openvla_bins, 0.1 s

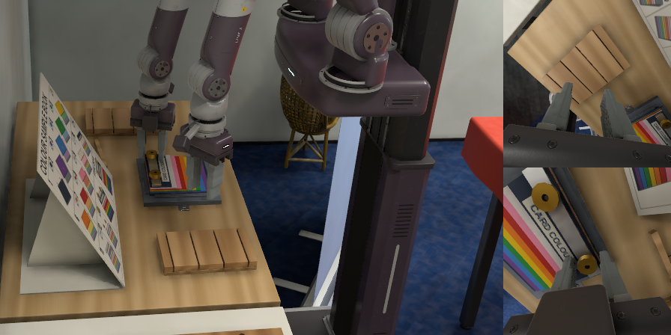R -232 -36 1949, -9 87 49, -99 -12 4, 35. L -93 37 1617, -7 87 49, -77 -36 52, 40. Base. Camera 996, 9 -87 -49

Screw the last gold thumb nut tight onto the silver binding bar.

128 128 128 132 92 108 96 128 128 128 128 128 128 109 128 128 128
